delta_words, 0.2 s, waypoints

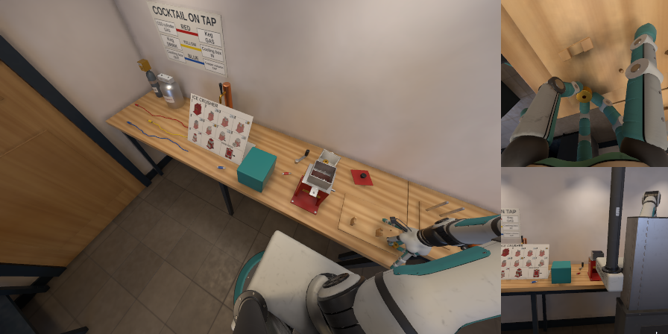R 648 814 124, -1 100 0, 97 1 -26, 19, tips 0 -18 146, 102 -33 138, 11 14 146, -10 14 146, -102 -33 139. Base. Camera 840, 0 83 55, 100 0 0

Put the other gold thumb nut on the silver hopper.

R up 2 ccw 1 close 15t500521487i500500500m489486489r510485489l501500500 B500499500
